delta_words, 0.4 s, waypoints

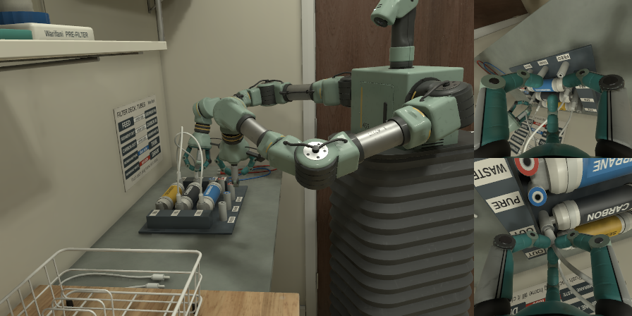R -185 448 1455, -22 96 -17, -74 -27 -62, 8, tips 0 -13 133, 10 6 133, -10 6 133. L -23 378 1141, 2 90 43, -5 43 -90, 32, tips 0 24 133, 21 -13 132, -21 -13 133. Base. Camera 552, -2 27 96, 100 6 0

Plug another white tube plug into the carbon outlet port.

R down 15 close 8t500511493i486493489m514492489 L right 0t500500500i500500500m500500500 B500500500
